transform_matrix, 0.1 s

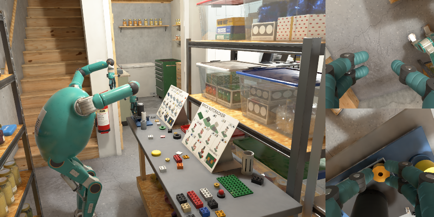R 516 50 74, -1 -1 -100, 65 76 -1, 14, tips 0 -17 145, 12 14 146, -12 14 146. L 441 347 243, -1 0 -100, -58 -81 0, 31, tips 0 25 145, 12 -23 147, -12 -23 147. Base. Camera -259 -1866 683, 46 84 -27, 87 -49 -3
right matrix: -0.757 0.654 -0.006 0.516 0.654 0.757 -0.005 0.050 0.001 -0.008 -1.000 0.074; gripper: 0.014; thumb: 0.000 -0.017 0.145; index: 0.012 0.014 0.146; middle: -0.012 0.014 0.146
left matrix: 0.811 -0.585 -0.005 0.441 -0.585 -0.811 0.004 0.347 -0.007 0.000 -1.000 0.243; gripper: 0.031; thumb: 0.000 0.025 0.145; index: 0.012 -0.023 0.147; middle: -0.012 -0.023 0.147
base: 0.000 0.000 0.000

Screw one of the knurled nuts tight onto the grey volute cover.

right matrix: -0.709 0.705 -0.006 0.517 0.705 0.709 -0.005 0.051 0.001 -0.008 -1.000 0.075; gripper: 0.000; thumb: 0.000 0.009 0.132; index: 0.012 -0.004 0.138; middle: -0.012 -0.004 0.138
left matrix: 0.811 -0.585 -0.006 0.441 -0.585 -0.811 0.004 0.347 -0.007 0.000 -1.000 0.242; gripper: 0.032; thumb: 0.000 0.024 0.145; index: 0.012 -0.024 0.147; middle: -0.012 -0.024 0.147
